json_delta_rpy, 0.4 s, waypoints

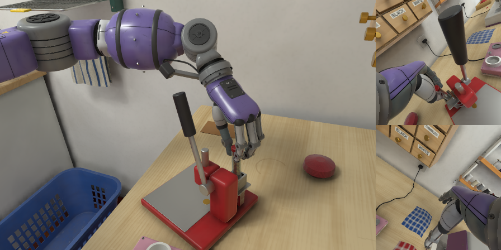R 493 60 343, 0 0 -100, 100 0 0, 96, tips 15 -12 123, 21 106 124, 4 106 125, -13 107 122. L 529 525 143, 10 -7 -99, -83 55 -12, 10, tips 15 -34 125, 21 -59 125, 4 -59 126, -12 -53 122. Camera 640 95 472, -37 77 -52, 91 40 -6

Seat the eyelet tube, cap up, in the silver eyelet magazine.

{"left": {"position": {"x": 0.8, "y": -1.0, "z": -14.6}, "rotation": {"roll": 0.0, "pitch": -0.1, "yaw": 0.0}, "grip": 0.00, "thumb": {"thumb_x": 0.5, "thumb_y": -9.0, "thumb_z": -2.4}, "index": {"index_x": -0.4, "index_y": 4.7, "index_z": -1.6}, "middle": {"middle_x": 0.4, "middle_y": 4.6, "middle_z": -1.9}, "ring": {"ring_x": 0.0, "ring_y": -0.8, "ring_z": 0.0}}}
